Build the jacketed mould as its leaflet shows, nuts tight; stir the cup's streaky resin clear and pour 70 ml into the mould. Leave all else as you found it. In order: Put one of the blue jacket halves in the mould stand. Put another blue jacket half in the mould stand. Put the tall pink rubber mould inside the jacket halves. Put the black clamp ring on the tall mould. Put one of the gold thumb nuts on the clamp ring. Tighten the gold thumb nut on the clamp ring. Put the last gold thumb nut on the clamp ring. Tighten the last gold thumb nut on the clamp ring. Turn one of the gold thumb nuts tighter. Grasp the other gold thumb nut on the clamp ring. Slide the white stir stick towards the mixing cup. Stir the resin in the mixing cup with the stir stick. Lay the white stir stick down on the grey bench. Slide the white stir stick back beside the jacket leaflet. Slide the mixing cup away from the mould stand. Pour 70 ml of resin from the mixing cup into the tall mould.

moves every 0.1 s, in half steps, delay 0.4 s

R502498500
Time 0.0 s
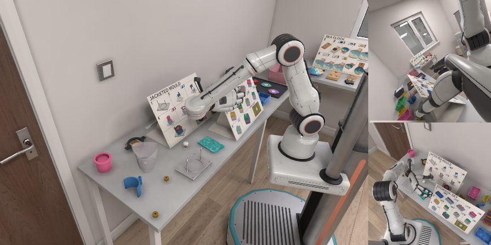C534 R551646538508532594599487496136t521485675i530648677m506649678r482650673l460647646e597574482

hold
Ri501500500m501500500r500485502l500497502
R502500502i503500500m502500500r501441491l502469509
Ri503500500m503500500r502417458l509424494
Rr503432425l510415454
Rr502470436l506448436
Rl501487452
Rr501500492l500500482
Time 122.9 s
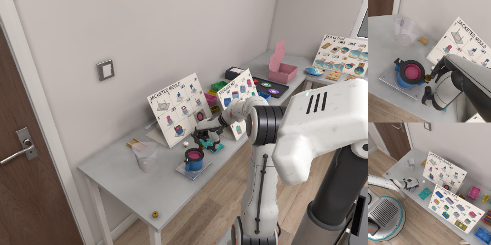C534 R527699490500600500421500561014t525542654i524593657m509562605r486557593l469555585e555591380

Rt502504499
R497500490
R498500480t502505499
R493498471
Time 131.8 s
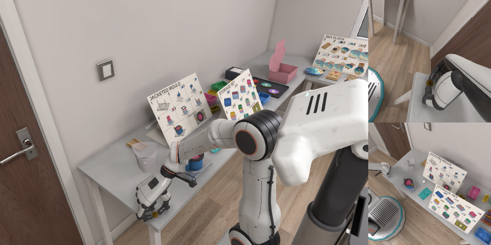C534 R472720406500600500416500446010t524543655i525587656m509562605r486557593l470555584e546589368

Rm500500496r500501496l500501497
R500500500m500500496r500501496l500501497
R500502500m500500496r500501496l500501497
Ri501495498m500500496r499501496l500501497
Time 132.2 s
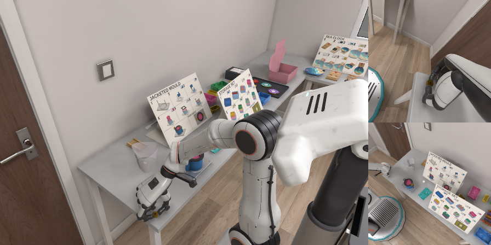C534 R472720406500600500416500446008t524544654i525586656m509562598r486557587l470557579e546589368

hold
R502500500m500502498r499502498l500501498
hold
hold
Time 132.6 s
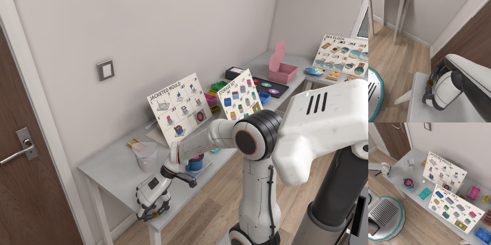C534 R472720406500600500416500446008t524544654i525585656m509562592r486558582l470558575e546589368

R500490500
R504478500500502500500
R516462505500508500500
R533450515500516500500
R559450536500532500500
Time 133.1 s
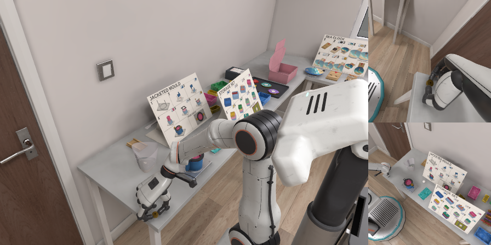C534 R472720406500600500416500446009t524544654i525586656m509564590r485560580l469559573e546589368

R581456554500548500500
R582460574500556500500
R570460587500560498500
R561460598498560496500
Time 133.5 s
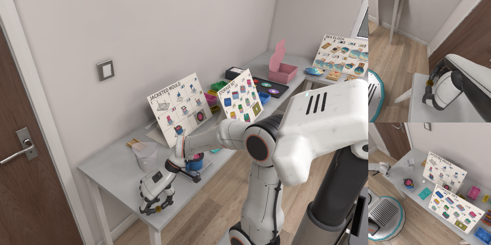C534 R477712409500600500411500454009t524544654i525586656m509564590r485560580l469559573e551588361

R555460599500558496500
R551460603500556496500
R544460607502556496500
R532462611502556496500
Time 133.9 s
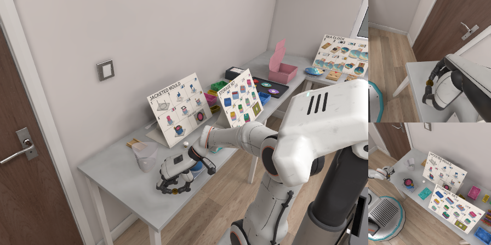C534 R494703425498600499400498495009t524544654i525586656m509564590r485560580l469559573e557588349

R518466610502552496500
R505484597502542496500
R499504576504530498500
R496516544504516498500
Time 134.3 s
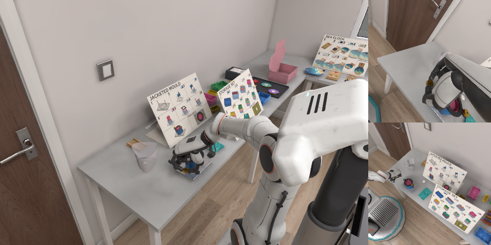C534 R504695447499600498407499536009t524544654i525586656m509564590r485560580l469559573e556588348

R499518516
R500512500
R500506498504500500500
hold
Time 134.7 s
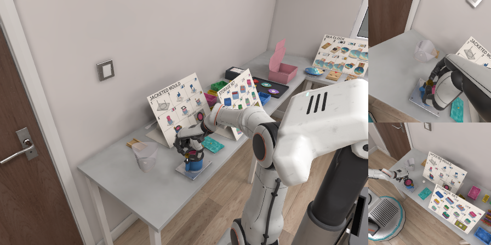C534 R505693465499600497420501560009t524544654i525586656m509564590r485560580l469559573e554587357

hold
R500498500502500500500
R500504500
R500508500504500502500
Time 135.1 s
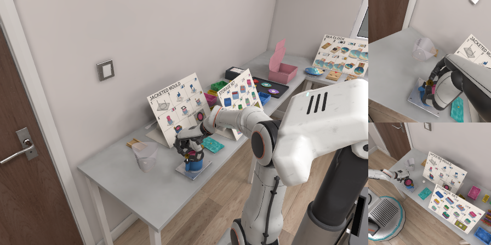C534 R505695466499600499421500561009t524544654i525586656m509564590r485560580l469559573e554587359

R500510500
R500510500504500502500
R500510500
R500508500
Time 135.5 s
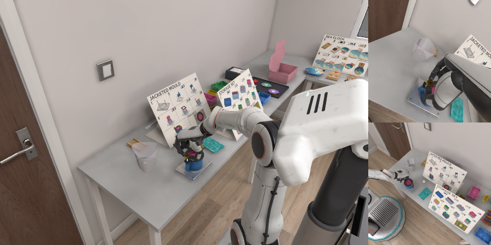C534 R505696466499600500421499561009t524544654i525586656m509564590r485560580l469559573e554587359

R500508500
R500506500
R500504500
hold
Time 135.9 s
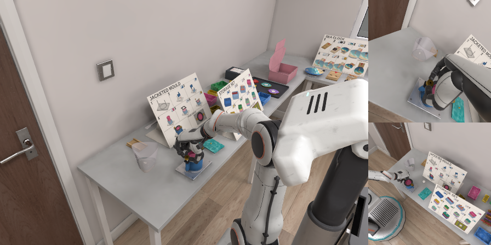C534 R505698467498600502421497561009t524544654i525586656m509564590r485560580l469559573e554587359

hold
R500500500
hold
R500500500
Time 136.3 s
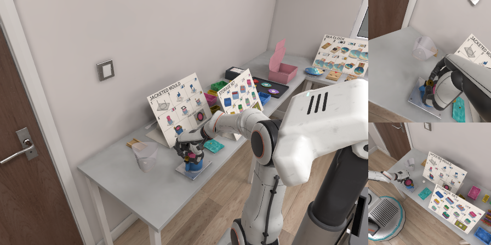C534 R505699467498600502421497561009t524544654i525585656m509564590r485560580l469559573e554587360

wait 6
Rt500503499i500497499
Rt500501500i500499500r501500500l499500500
R500502500t500499500i500501500
Rt500498500i500502500
Rt500498500i500502500
Rt500498500i500502500r499500500l501500500
hold
Ri499503500m500499502r499499502l501499502
Rt500501500m500499508r500500505l501498505
Rm500499508r500499505l501497507
Ri500501500m500500509r500498509l501499504
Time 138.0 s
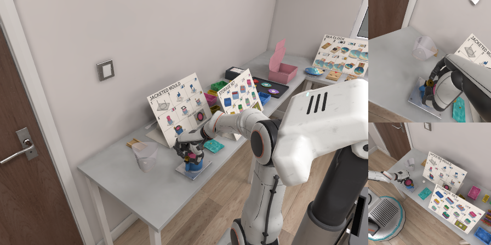C534 R505699467498600502421497561014t524541654i525588656m509564590r486560580l468559573e554588360

Rm500499508r500498507l501500502
R497498494498500500500m500499505r500498505l501500502
R488498481496500498500r500500503
R491500471498500496500m500501501l500500502
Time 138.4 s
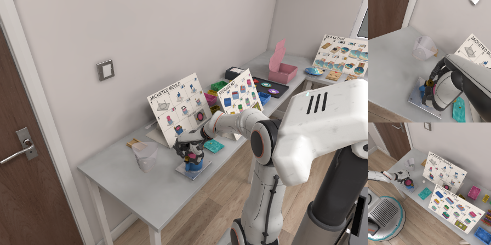C534 R505699467498600502421497561014t524541654i525591656m509562598r486559586l469556578e554588360

R511500471l500500502
R522498484r500500501l500500502
R513498507498500500500m500500501l501500502
R508500523
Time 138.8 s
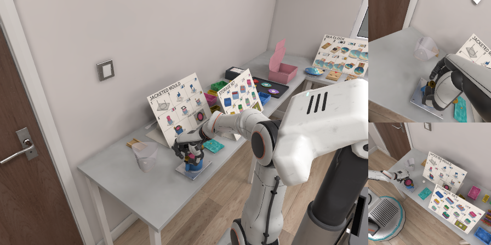C534 R503699464499600501421499561014t524542654i525592656m509561604r486557593l469556581e554587359

R513500529l501499501
R522500524i500498500
R529500517i500496500l500499501
R514500517i500495499
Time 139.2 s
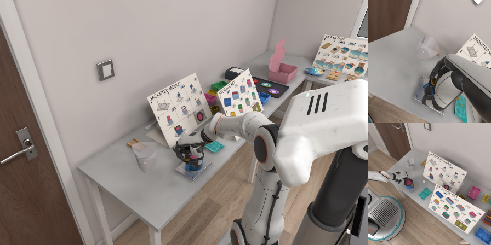C534 R506699462500600501421499561015t524542654i525593657m509562605r486557594l469556583e554587356

R477500532i500494498
R457500530
R472500503i500500499
R490496479t501501500i500501500
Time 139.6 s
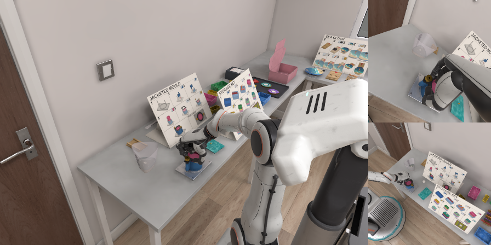C534 R510699467500600500421500561015t524542654i524594658m509562605r486557594l470555584e554588360

R487498471t503503500
R478500474i500501501
R471498483t505506499
R486498483t505508498
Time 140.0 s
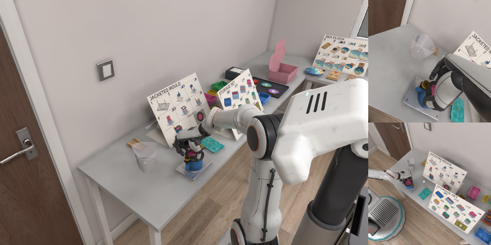C534 R505699471501600500421500561015t521539655i525590656m509562605r486557594l469555585e553588365

R523498468t503509498
R543498470t501506499
R529500495t499500500
R512502519t498497501
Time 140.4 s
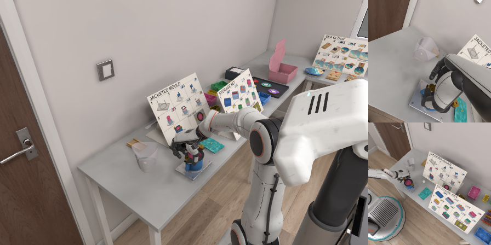C534 R501699466500600500421500561018t525537656i525591657m509562605r486557594l469555585e553588361

R514500527t498497500
R522500524
R529500515i499497499
R512500517i500496498
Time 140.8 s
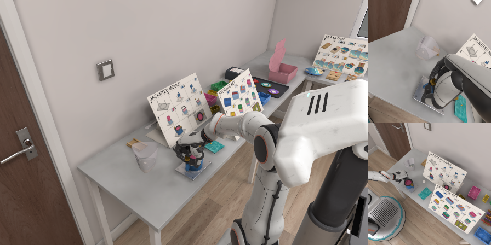C534 R506699462499600501421499561011t526545654i525593657m509562605r486557594l469555585e554587356

R475500532i501495498
R457500530
R472500503i500499500
R488498481i500501500
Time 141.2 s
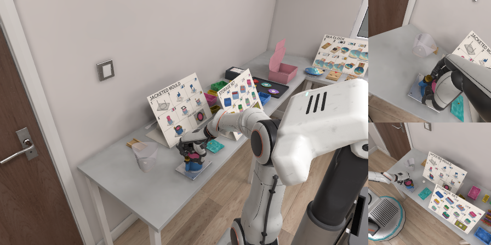C534 R510699467500600500421500561015t525542654i524594658m509562605r486557594l469555585e554588360

R487498471
R478500474t504504499
R472500481t505506499
R486500481t505508498
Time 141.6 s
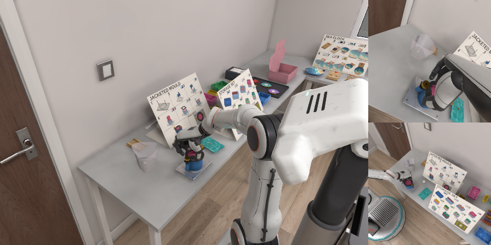C534 R505699471500600500421500561016t522539655i525591656m509562605r486557594l469555585e553588365

R523498468t503509498
R543498470t501506499
R529498495t499500500
R512500519t498497500
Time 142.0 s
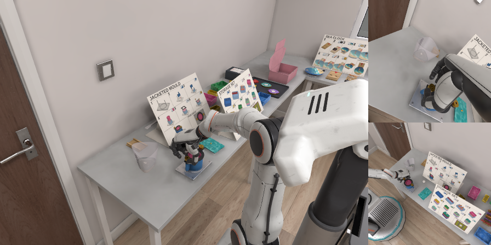C534 R501699466500600500421500561018t525538656i525592656m509562605r486557594l469555585e553588361

R514502527
R522502524i499498500
R529500517t499499501i499496500
R512500517
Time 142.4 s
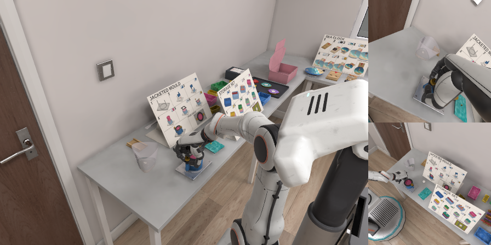C534 R506699462499600501421499561012t526545654i525593656m509562605r486557594l469555585e554587356

R475500532i501494499
R457500536
R470500521i500500499
hold
